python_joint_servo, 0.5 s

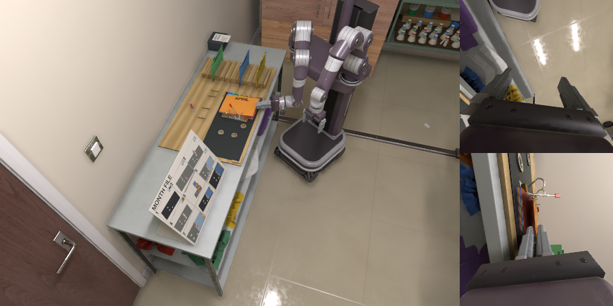R joints -42 53 49 77 82 -85 84, 467 -117 48, 77 -63 -9, 12 1 99, 9. L joints 7 10 38 99 0 33 -7, 403 230 113, 0 0 -100, 0 100 0, 94. Torso joints 685. Base. Camera 1416 864 1482, -34 -47 -81, -75 65 -6
right.servo_j([-0.737, 0.924, 0.849, 1.348, 1.427, -1.481, 1.473])
right.gripper.move(0.009)
left.servo_j([0.116, 0.166, 0.671, 1.727, -0.002, 0.578, -0.115])
left.gripper.move(0.094)
torso.move(0.685)
base.move(0.000, 0.000, 0.000)

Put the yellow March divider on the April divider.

right.servo_j([-0.712, 0.672, 0.868, 1.669, 1.286, -1.522, 1.480])
right.gripper.move(0.010)
left.servo_j([0.116, 0.160, 0.683, 1.718, -0.002, 0.581, -0.114])
